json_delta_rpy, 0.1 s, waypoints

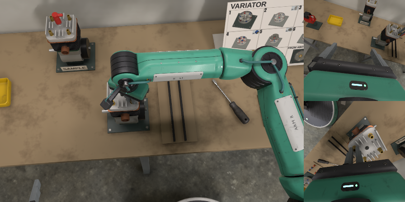R 632 -45 250, -2 -1 -100, 86 51 -2, 9. L 546 352 362, 72 -29 -64, -38 -93 -1, 110. Base. Camera 305 87 1113, 31 -20 -93, -55 -83 -1

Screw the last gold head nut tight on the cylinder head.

{"right": {"position": {"x": 0.3, "y": -1.1, "z": -0.1}, "rotation": {"roll": -0.6, "pitch": -0.8, "yaw": -55.2}, "grip": 0.00}, "left": {"position": {"x": -0.2, "y": -0.5, "z": 0.2}}, "base": {"forward": 0.0, "left": -0.1, "turn_left": 0.0}}
